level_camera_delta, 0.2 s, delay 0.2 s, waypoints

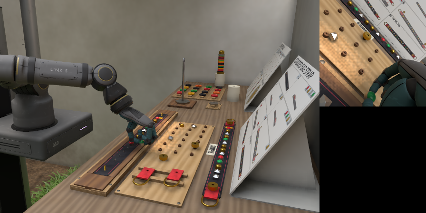R -45 332 737, 0 100 0, 95 0 -32, 4, tips 15 26 91, 16 49 92, 5 37 56. Base. Camera 1140, 0 28 96, 100 -1 0

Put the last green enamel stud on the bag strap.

R459502497500499501496t500503499i500497498m500500501 B500500500
